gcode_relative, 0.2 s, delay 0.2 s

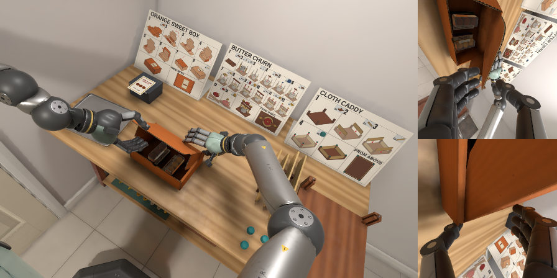R 681 17 99, 4 72 -69, -23 68 69, 91, tips 0 -56 145, 23 54 147, 0 53 147, -23 54 147. L 501 132 264, 64 -49 -59, 72 13 68, 28, tips 0 24 145, 23 -23 146, 0 -22 146, -23 -22 146. Base. Camera 193 -161 828, 59 17 -79, 49 -85 19

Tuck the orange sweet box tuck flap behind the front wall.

T1 G91 G1 X0.3 Y0.0 Z-0.3 A0.0 B0.0 C0.0 S92.5
T2 G91 G1 X3.5 Y-35.6 Z-8.0 A0.0 B-0.7 C-1.1 S28.9
